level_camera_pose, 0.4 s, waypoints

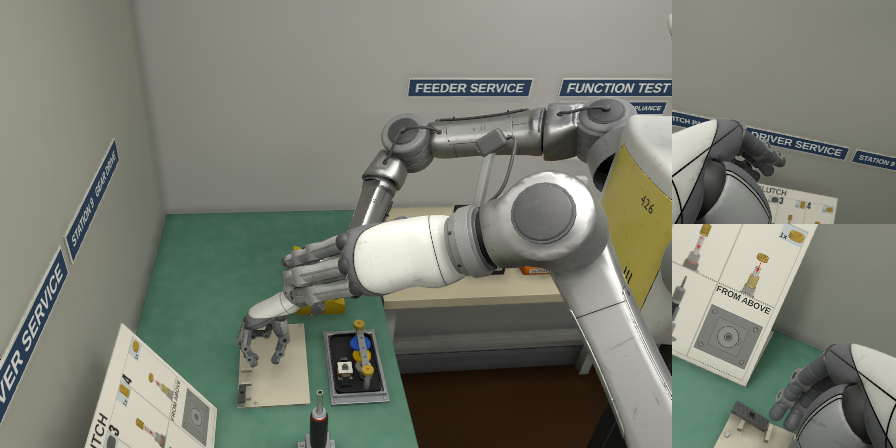R -112 887 802, -1 98 -21, -100 -2 -2, 26, tips 15 30 134, 26 72 136, 7 72 136, -11 43 71. L 25 382 495, -33 67 67, 91 3 41, 104, tips 9 10 133, 25 -112 135, 7 -113 135, -11 -113 131. Camera 1776, 2 56 83, 100 -4 0
R472722451499598479400498498026t500500500i500500500m500500500r500500500 L506596374467567567591503541104t500500500i500500500m500500500r500500500

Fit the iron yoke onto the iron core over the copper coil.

R460729443499597474401496490026i500500499r500500499 L506595374467567567591503541104
